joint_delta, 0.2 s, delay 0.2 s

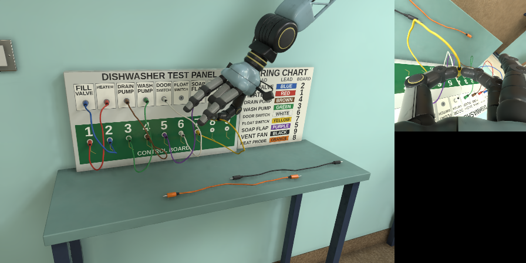R joints 50 59 57 128 -104 17 -10, 649 87 220, 33 41 -85, -16 91 37, 5, tips 0 -17 158, 30 93 177, 0 11 161, -30 93 176. Torso joints 705. Camera 118 626 450, 70 -62 -34, -66 -75 3

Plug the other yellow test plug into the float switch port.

R409464528416520697652495t500513493i500499500m500480487r500499501
